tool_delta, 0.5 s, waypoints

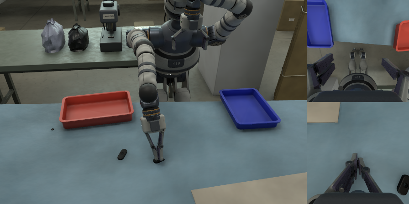R 18 691 653, 15 86 -48, -98 6 -21, 3. L 155 441 1040, 0 100 0, -99 0 -11, 120. Camera 722, 0 57 82, 100 0 0

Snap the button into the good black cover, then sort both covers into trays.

R458498479501488501504 L500500500
